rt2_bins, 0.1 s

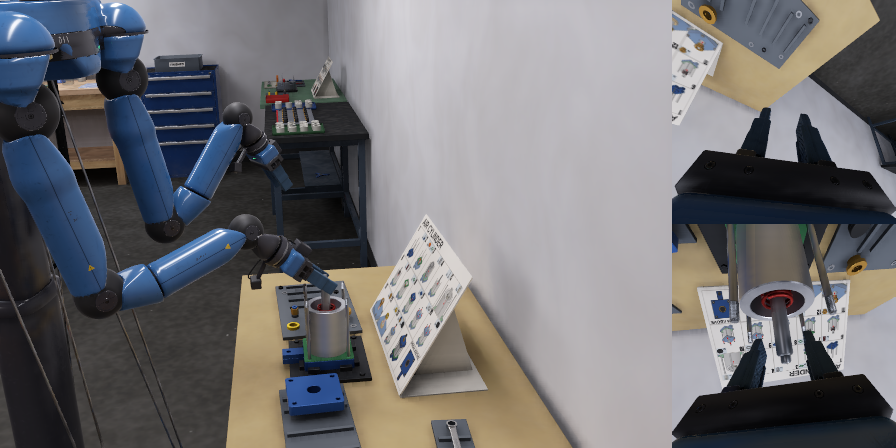R 538 107 202, 69 32 -64, -42 91 0, 50. L 382 467 332, 39 33 -86, -65 76 0, 36. Base. Camera 740 -1365 843, -11 94 -32, 99 11 -3

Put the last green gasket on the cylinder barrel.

0 128 128 138 128 128 128 118 128 128 128 128 128 128 158 128 128 128
